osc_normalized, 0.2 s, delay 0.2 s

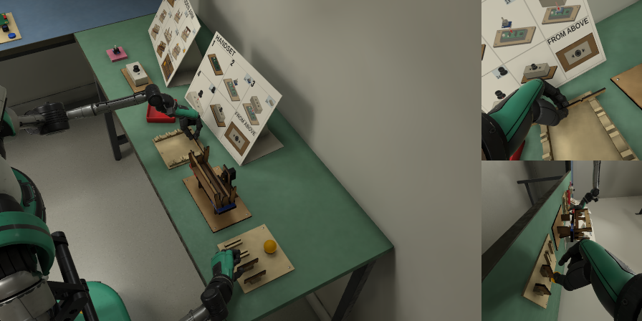R 535 -297 64, 74 10 -66, 1 99 16, 7, tips 15 31 124, 15 63 125, 7 43 74, -10 40 66, -21 39 60. L 652 249 37, 0 -26 -97, -100 1 0, 0, tips 15 -40 124, 23 -54 126, 7 -55 126, -10 -40 62, -21 -39 55. Base. Camera 183 -857 1266, 35 56 -75, 87 -49 4

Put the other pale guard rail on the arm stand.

[0.000, 0.000, 0.000, 0.000, 0.000, 0.000, 0.84, 0.000, 0.000, 0.000, 0.000, 0.000, 0.000, 0.000, 0.000, 0.000, 0.000, 0.000, 0.000, 0.000, 0.000, 0.000, -0.006, -0.010, 0.197, 0.000, 0.000, 0.000, 1.00, 0.000, 0.000, 0.000, 0.000, 0.000, 0.000, 0.000, 0.000, 0.000, 0.000, 0.001, -0.009, -0.002, -0.006, -0.006, 0.000, 0.000, 0.000]
